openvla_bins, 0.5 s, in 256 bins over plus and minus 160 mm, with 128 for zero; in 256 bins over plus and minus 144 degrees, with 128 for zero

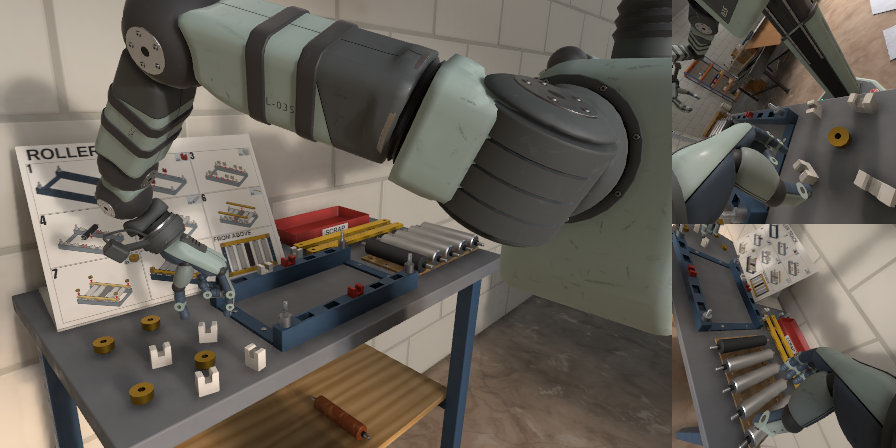R 292 -90 965, -3 96 28, -93 -12 34, 59, tips 13 4 104, 18 76 105, 3 75 105, -10 76 102. L -190 127 674, -2 96 28, -98 4 -19, 31, tips 13 -9 105, 13 -69 106, 5 -36 62, -8 -34 55. Base. Camera 375, 2 -96 -29

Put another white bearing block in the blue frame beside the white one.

128 128 128 128 128 128 189 128 128 128 128 128 128 128 128 128 128 128 128 128 135 130 128 129 128 87 128 125 128 128 130 128 128 128 128 128 128 128 128 128 128
